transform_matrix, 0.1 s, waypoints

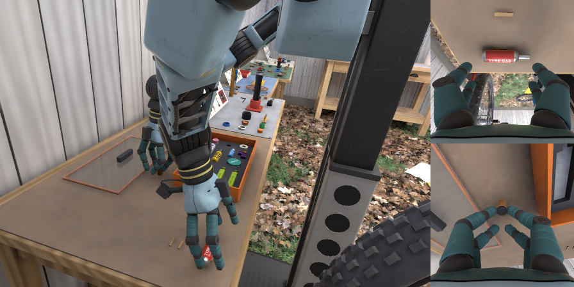R 389 142 34, 4 13 -99, -96 28 0, 15, tips 18 -16 131, 19 15 131, -19 12 131, -19 -13 131. L 131 338 49, -36 -2 -93, 5 -100 0, 98, tips 18 57 131, 19 -57 131, -19 -57 131, -19 58 131. Base. Camera 36 707 422, 28 -86 -42, -94 -34 8
right matrix: -0.276 -0.961 0.037 0.389 -0.951 0.278 0.132 0.142 -0.137 0.001 -0.991 0.034; gripper: 0.015; thumb: 0.018 -0.016 0.131; index: 0.019 0.015 0.131; middle: -0.019 0.012 0.131; ring: -0.019 -0.013 0.131
left matrix: 0.931 0.055 -0.360 0.131 0.051 -0.999 -0.020 0.338 -0.360 0.000 -0.933 0.049; gripper: 0.098; thumb: 0.018 0.057 0.131; index: 0.019 -0.057 0.131; middle: -0.019 -0.057 0.131; ring: -0.019 0.058 0.131
base: 0.000 0.000 0.000

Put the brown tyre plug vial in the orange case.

right matrix: -0.263 -0.964 0.034 0.389 -0.955 0.266 0.132 0.140 -0.136 0.003 -0.991 0.039; gripper: 0.000; thumb: 0.018 -0.011 0.130; index: 0.019 0.007 0.129; middle: -0.019 0.007 0.129; ring: -0.019 -0.009 0.129
left matrix: 0.931 0.055 -0.360 0.131 0.051 -0.999 -0.020 0.337 -0.360 0.000 -0.933 0.048; middle: -0.019 -0.058 0.131; ring: -0.019 0.057 0.131
